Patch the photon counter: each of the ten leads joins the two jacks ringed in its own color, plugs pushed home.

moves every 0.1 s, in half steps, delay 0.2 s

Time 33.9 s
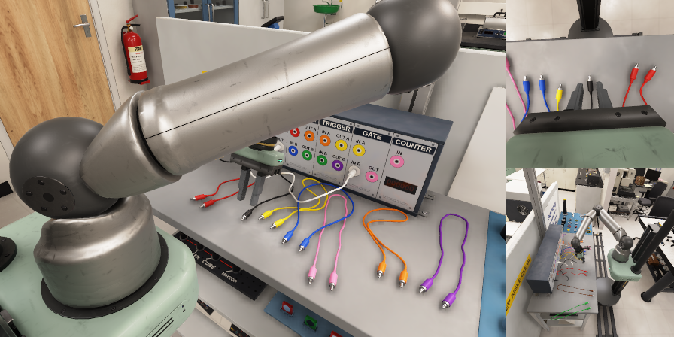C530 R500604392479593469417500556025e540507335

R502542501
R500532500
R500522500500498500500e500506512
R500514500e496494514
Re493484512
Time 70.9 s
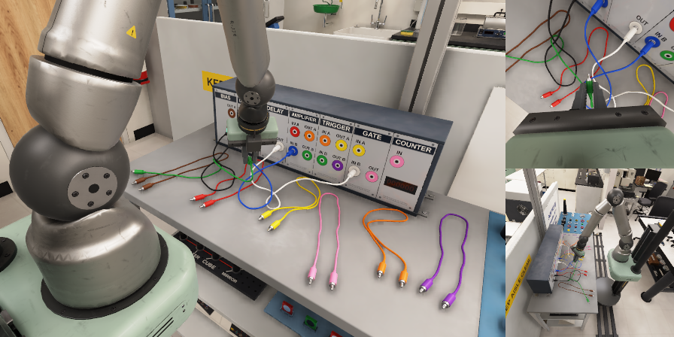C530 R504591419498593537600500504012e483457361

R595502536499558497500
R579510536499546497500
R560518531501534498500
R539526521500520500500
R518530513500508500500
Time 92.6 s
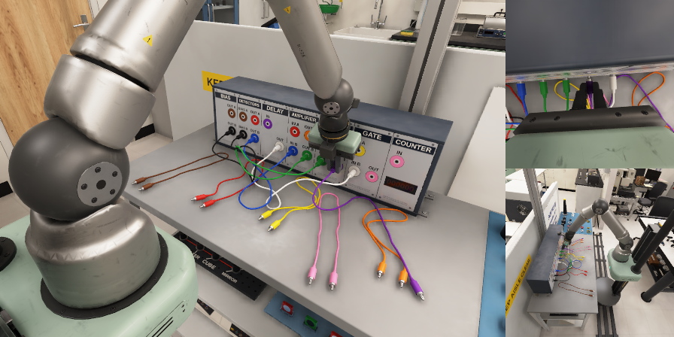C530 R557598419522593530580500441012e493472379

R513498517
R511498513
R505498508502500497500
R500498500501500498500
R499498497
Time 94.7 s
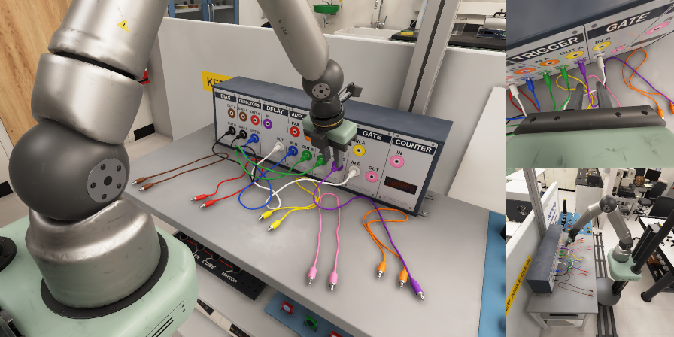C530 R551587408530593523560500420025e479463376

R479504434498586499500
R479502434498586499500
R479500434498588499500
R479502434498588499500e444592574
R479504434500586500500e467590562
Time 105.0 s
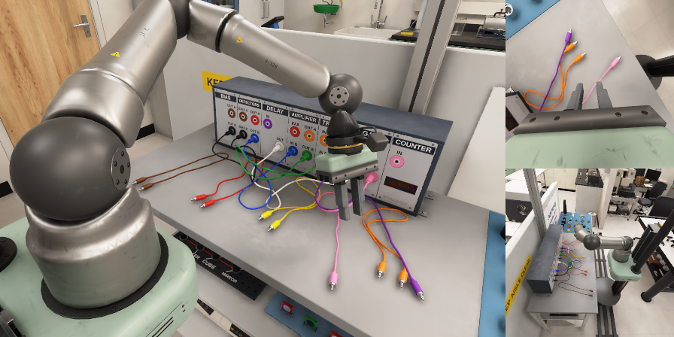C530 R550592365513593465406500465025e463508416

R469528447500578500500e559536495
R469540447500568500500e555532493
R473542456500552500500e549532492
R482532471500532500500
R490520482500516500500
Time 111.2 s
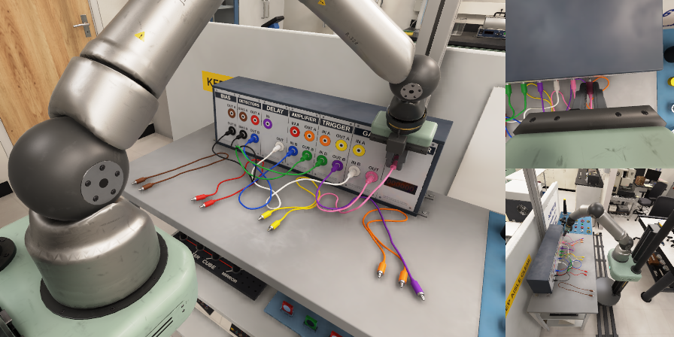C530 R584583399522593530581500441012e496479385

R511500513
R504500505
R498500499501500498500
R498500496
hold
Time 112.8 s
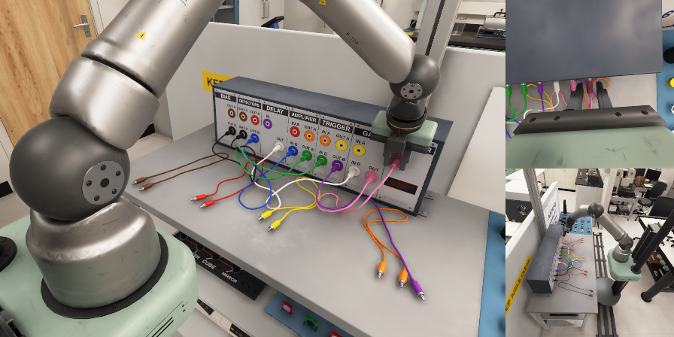C530 R584583400523593530580500441025e496478384

R461460476500536500500
R451484480500556500500
R449510488499572502500
R449520493499580502500e419522561
R448520490500582500500e415542575
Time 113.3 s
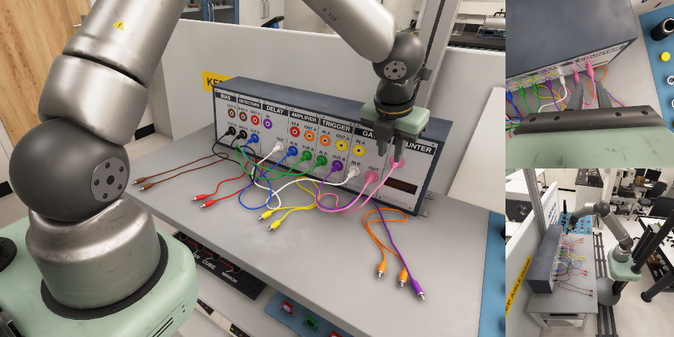C530 R576574394530593523562500421025e483471384

R448522490500582500500e416560578
R450522491500580500500e419576577
R450520491500580500500e424588573
R448520490500582500500e431594564
R448522490499582502500e446592552
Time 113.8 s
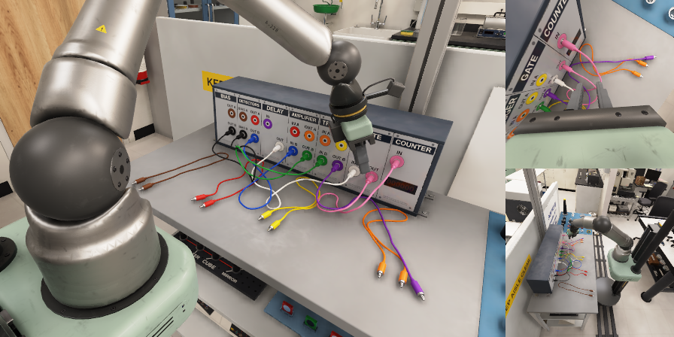C530 R561580391537593496490500401025e460483403

R450522491499582502500e462586540
R448520490500582500500e473576530
R447520491500580500500e481566524
R448520490500580500500e491558518
R448522490500582500500
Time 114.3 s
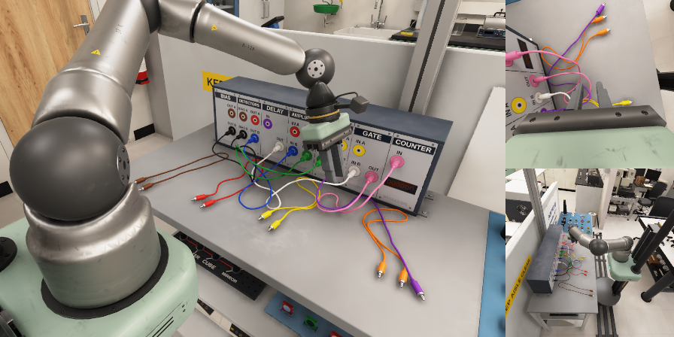C530 R545586388521593469418500443025e445511418

R447522491500582500500
R447522491500580500500
R445528490502580501500e510526506
R442534488502578501500e510530506
R443542489500568500500e504526505
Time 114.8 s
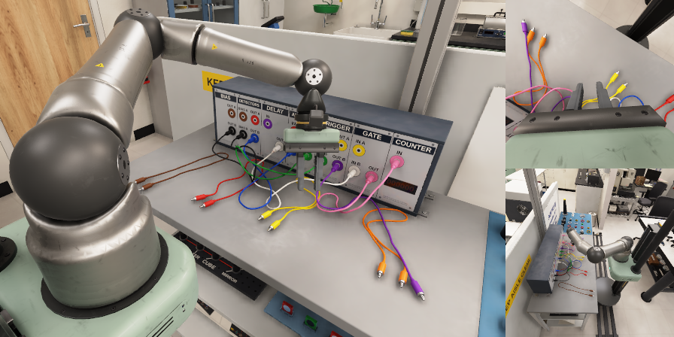C530 R532591386497593462400500509025e446519420

R448546490500556500500e498522503
R461538495500538500500e496518502
R476524497500522500500e497510501
R488512497500510500500e500506500
R496504500500504500500
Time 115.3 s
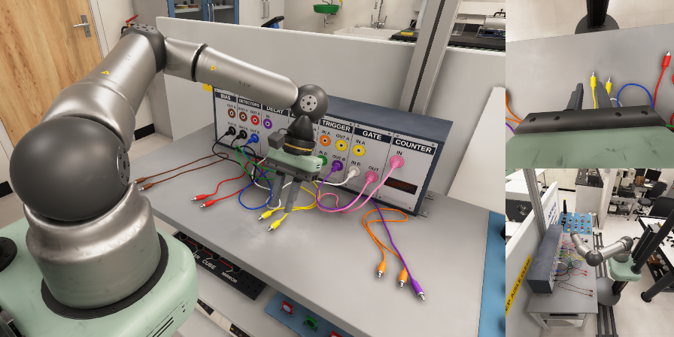C530 R517602383477593471422500562025e446526421

hold
R500500500
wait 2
R498522499500500500494
R497540498499502502500
R499540497
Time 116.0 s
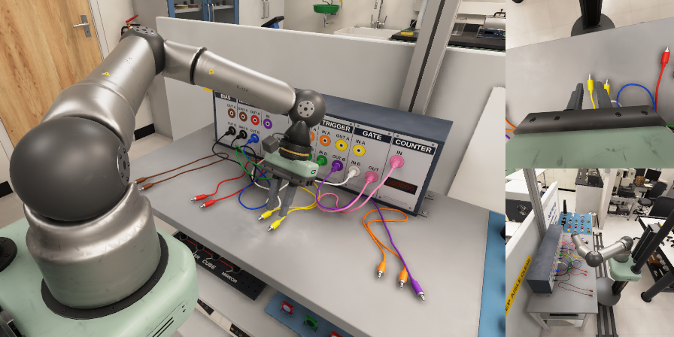C530 R516604383475593472425500566025e445527421

R501534498
R500524500
R501512503e502512501
R500506500e495510501
R500504500501500498482
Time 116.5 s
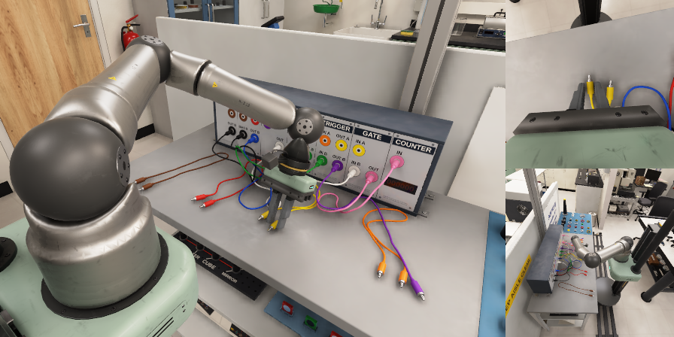C530 R515613383474592472426500567019e447532422

R500500500
hold
hold
R500496500500498500500
R500480500500492500500
R500460500500484500500
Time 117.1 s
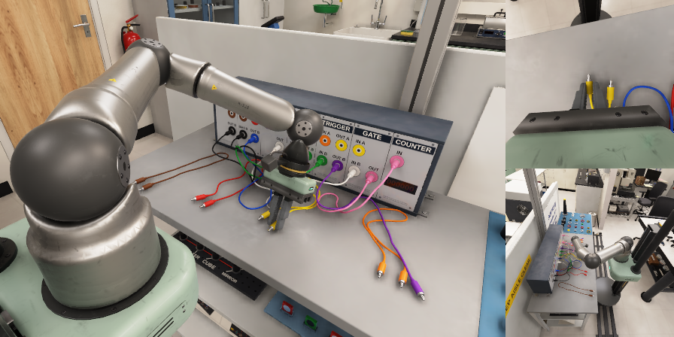C530 R515614383475593472426500567012e447532422

R504440500500468500500
R512430503500450500500e467464492
R520440502500434500500e458470491
R528458503500422500500e461472491
R532468505499418502500e468474490
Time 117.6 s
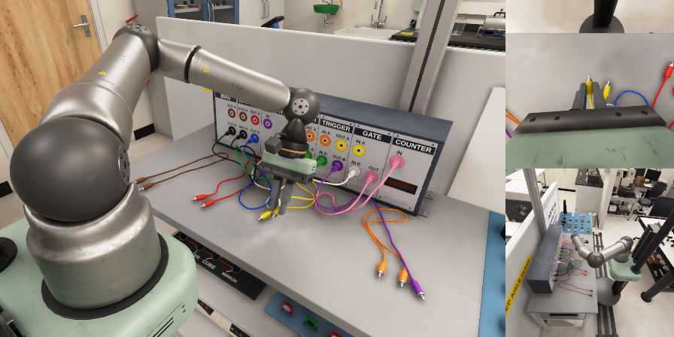C530 R517601383483593467411500547012e441525421

R534470506498418499500
R533472508498418499500
R532472505500416500500e476450481
R532474505500416500500e483442478
R532474505500418500500e495430474
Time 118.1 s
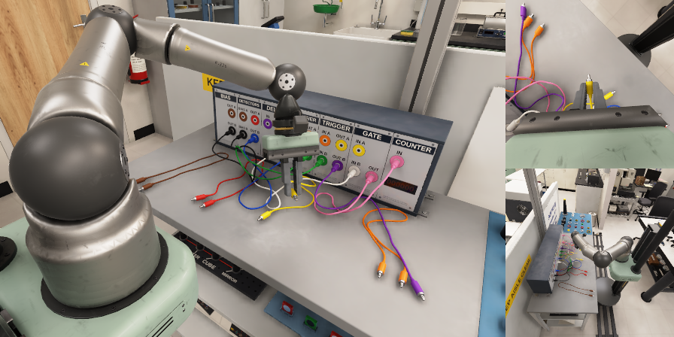C530 R526591385513593465407500464012e431512416

R533472508500416500500e506416466
R534472506500416500500e520404458
R532472505500418500500e538394448
R533472508500416500500e556386433
R535474512500416500500e571388424
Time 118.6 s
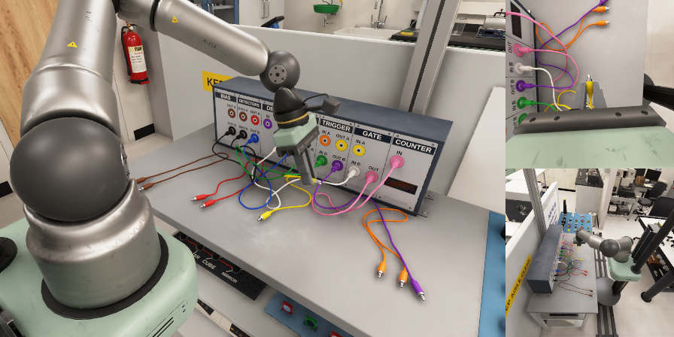C530 R534584386533593483454500411012e433494409

R541476517500416500500e585404420
R549480531500416500500e593430430
R556486543500418500500e594460449
R563492559501424498500e588492478
R567498568501432498500
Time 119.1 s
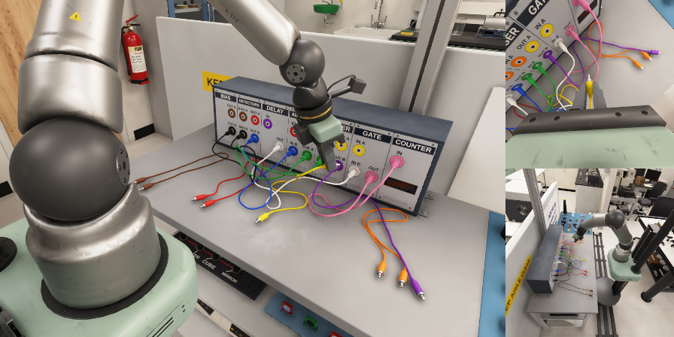C530 R545578391535593512532500405012e453468389

R558510563500446500500
R546520548500462500500
R528528531500480500500
R513530517500492500500
R504520509
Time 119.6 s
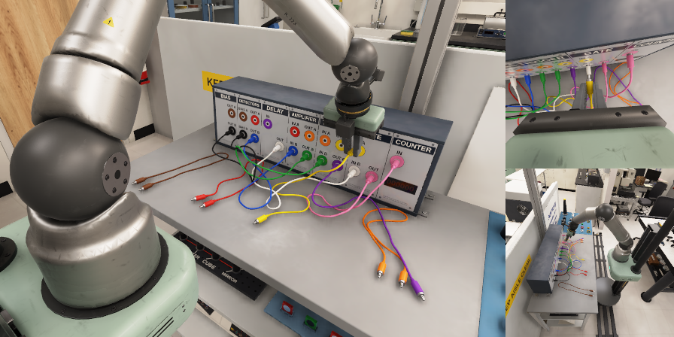C530 R561579407523593529578500437012e474471389

R501508503
hold
hold
hold
R505500508
R509500512500498500500
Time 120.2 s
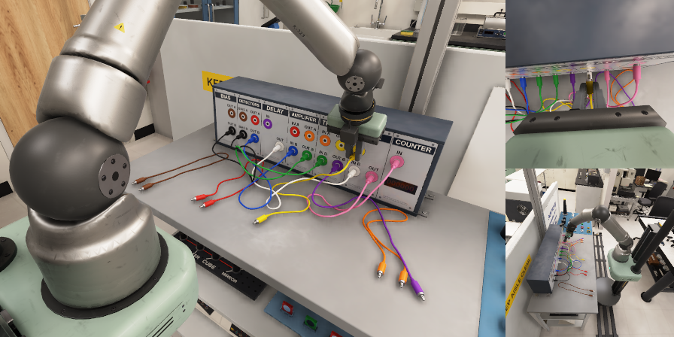C530 R563583409522593530580500440012e478474391

R511500513e501512510
R511500513501500498500e501510510
R510500515e503506507
R511498516504500498500e504506505
R515498518e505506503
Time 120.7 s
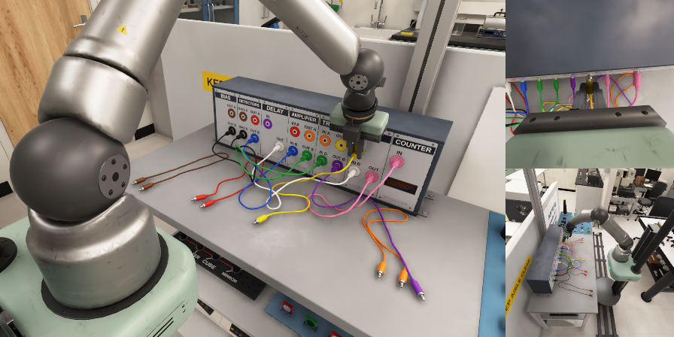C530 R565583412522593530580500441012e478476393

R515498518
R512498514
R511498513
R506498506502500497500
R499500497501500498500
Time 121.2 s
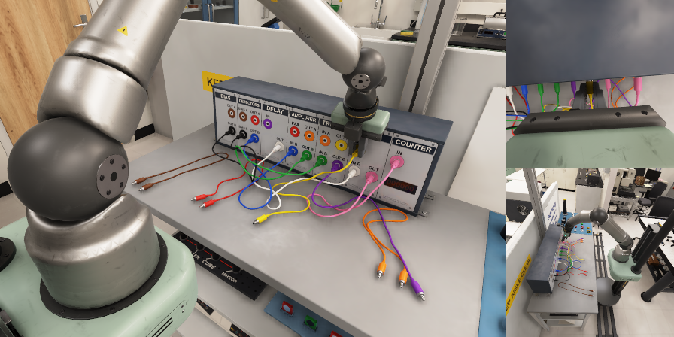C530 R566583413522593530581501441012e479478394

R498500496
hold
hold
R498500496497500501513
hold
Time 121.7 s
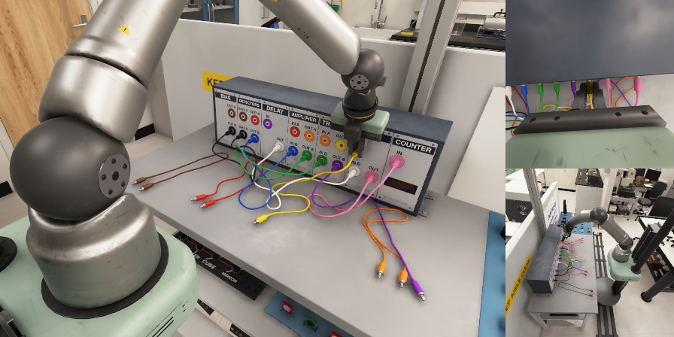C530 R566583413523592531581500441012e479477393

hold
hold
R498490496
R491474488
R480462479502490501500
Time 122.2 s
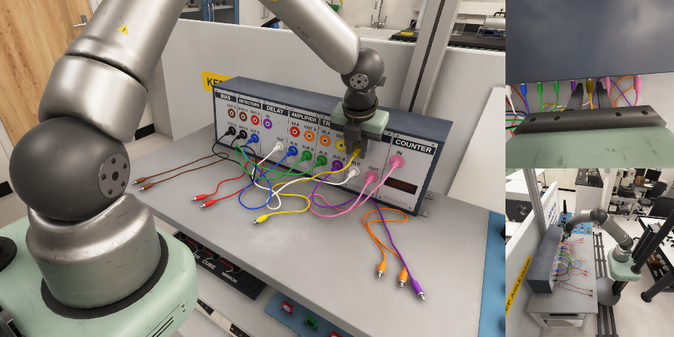C530 R566583413522593530580500441025e479477393

R468458472500474500500
R459472471500456500500e494462459
R452498478500436500500e513478466
R452518483500424500500e528490473
R450524482500420500500e531498479
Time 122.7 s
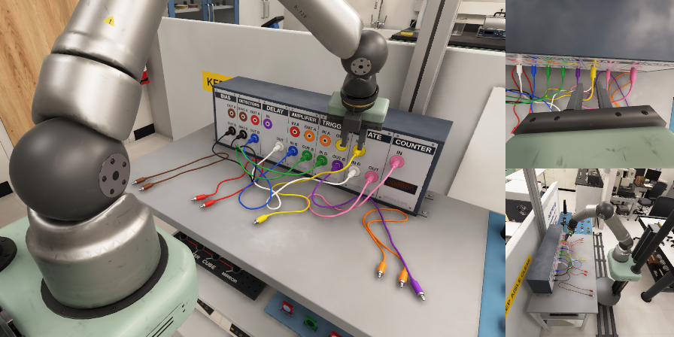C530 R558575407514593535593500463025e477467383

R450522482500420500500e529502487
R452522483499420502500e527506493
R452522483499420502500e523508497
R450522482500420500500e518508501
R450522482500420500500e511508504
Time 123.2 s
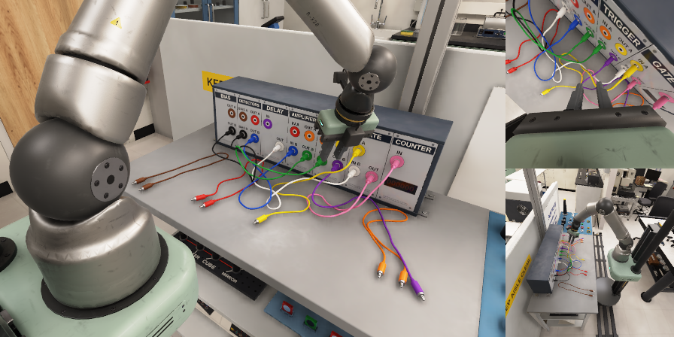C530 R546580402489593536595500531025e483467380

R452524483500420500500e508510507
R452524483500420500500e501508510
R450522482500420500500e502502501
R450522482500420500500e511490481
R451520480500422500500e518484466
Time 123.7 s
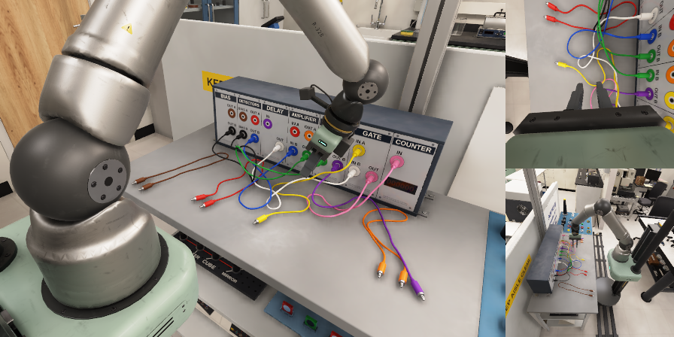C530 R532586397467593518547500588025e486470381

R451524480500422500500e528484454
R447532480498422499500e539488446
R449538481498428499500e542498457
R451544485500438500500e537508478
R459544487502454501500e526514495
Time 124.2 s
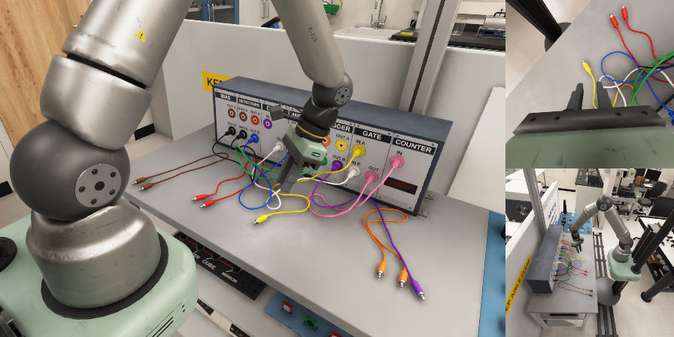C530 R518594391464593489472500596025e492466371

R471534490500472500500e516512505
R483520494500486500500e510508503
R492508498500494500500e508504498
Re509502493
hold
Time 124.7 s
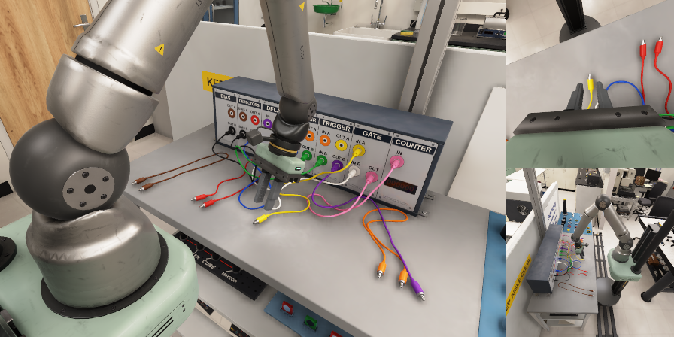C530 R508603388471593477438500579025e499469369

hold
hold
R498522499500500500494e523516497
R498542499e540530499
R501542498e539532500
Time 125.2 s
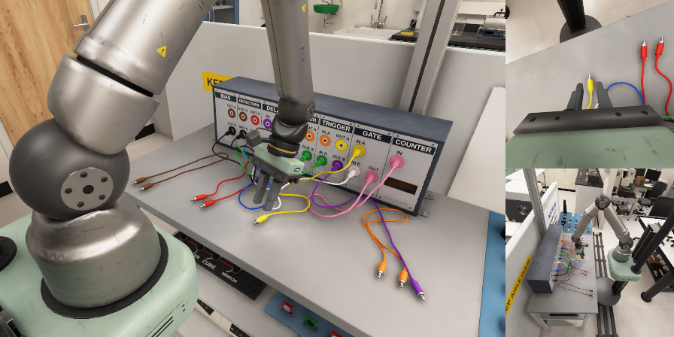C530 R508604388471593477438500578025e502470368

R500532500e532526498
R500522500e524520496
R500512500e515512495
R500506500e510506494
R500502500500500500482e509504493
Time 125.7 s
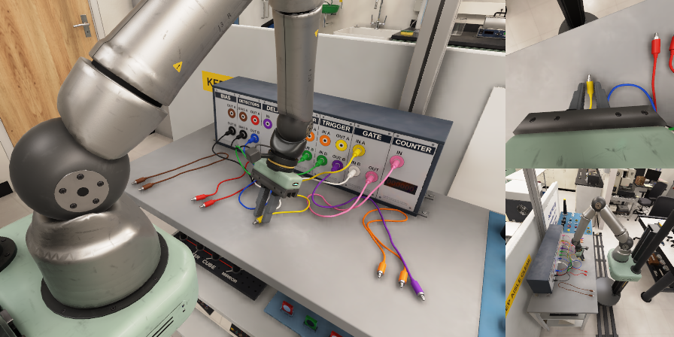C530 R508613388471593476438500578019e509476368

hold
hold
hold
R500496500500502500500
R500480500500506500500e501488479
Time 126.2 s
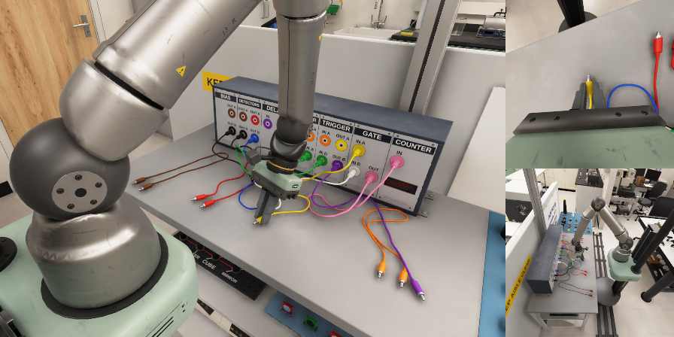C530 R508614388471593477438500578012e511477366

R500460500500514500500e498476461
R506438501500532500500
R512428503500548500500
R522438506502564501500
R530454509502578501500
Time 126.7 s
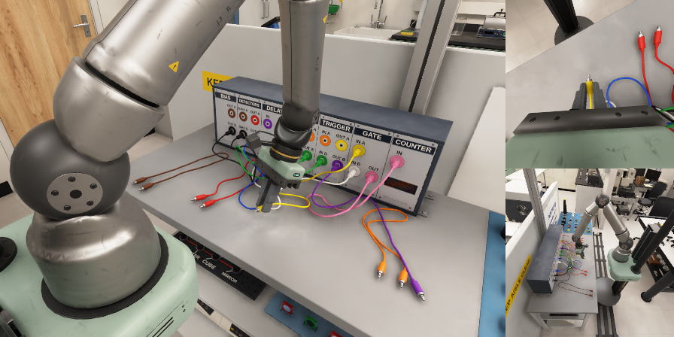C530 R509603388468593482453500588012e509472359

R534464509499584502500
R534468509499584502500
R534470509500584500500
R534470509501582498500
R534470509500582500500
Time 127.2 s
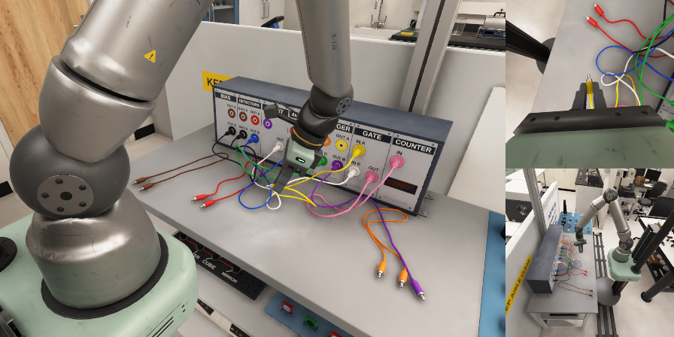C530 R517591390464593510527500596012e504463347

R537470508500582500500
R537470508500582500500
R534470509500582500500
R537470513500582500500
R543472518501582498500
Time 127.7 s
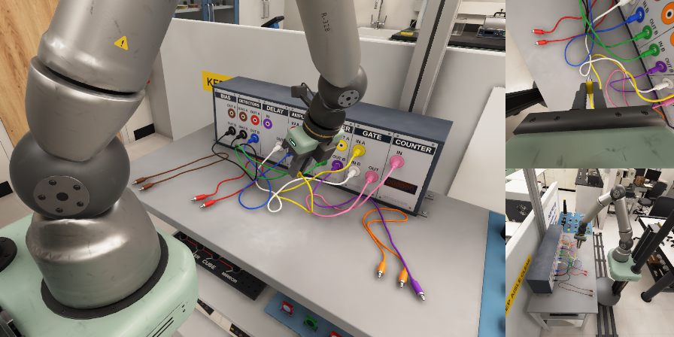C530 R527583393482593533588500547012e496457341

R550478533500582500500
R559482545500582500500
R566490561500574500500
R567498568500562500500
R560510564500548500500
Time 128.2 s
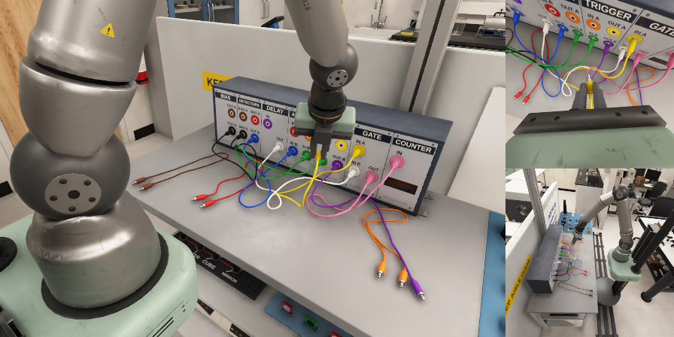C530 R541577402510593536596500471012e487453345

R546518551501534498500
R530526532501520498500
R516530516500508500500
R506520506500502500500
R501508503
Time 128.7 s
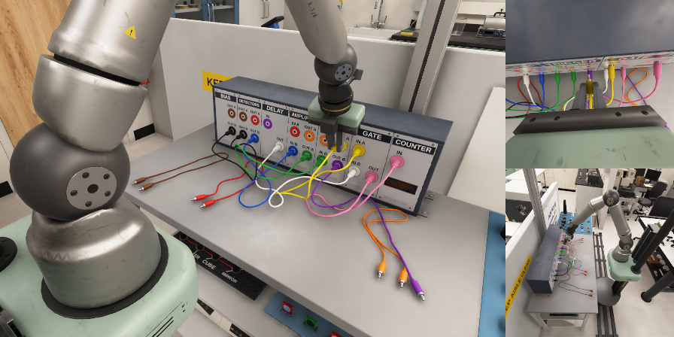C530 R554582415522593530580500440012e490461363

hold
hold
hold
R505500508
R511500513
R510502515
